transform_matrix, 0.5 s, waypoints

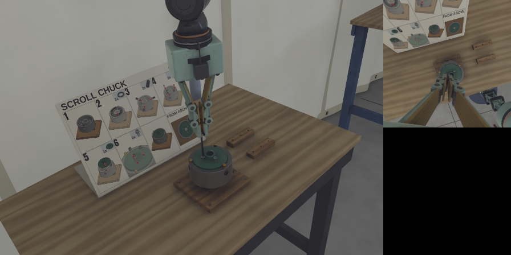R 418 -599 1074, 0 0 -100, -90 44 1, 4. Camera 922 -4 1597, -52 -65 -56, -75 66 -8
matrix: -0.437 -0.900 -0.004 0.418 -0.900 0.437 0.004 -0.599 -0.001 0.005 -1.000 1.074; gripper: 0.004

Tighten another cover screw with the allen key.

matrix: -0.278 -0.961 0.003 0.419 -0.961 0.278 0.002 -0.599 -0.003 -0.002 -1.000 1.065; gripper: 0.000
